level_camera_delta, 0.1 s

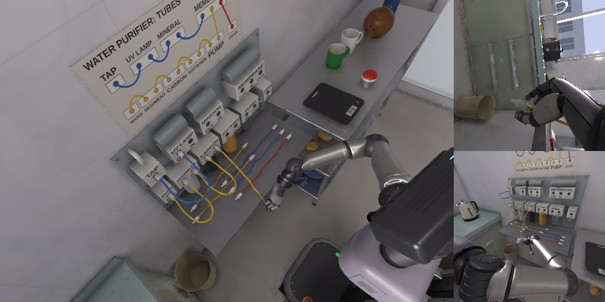R 23 1023 344, -55 84 -6, -27 -24 -93, 16, tips 12 19 105, 12 60 106, 6 37 62, -8 34 55. Base. Camera 1786, -13 85 51, 99 15 0

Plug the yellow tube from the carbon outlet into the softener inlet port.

R500500500500500500491t500506500i500494500m500500500r500500499 B500500500
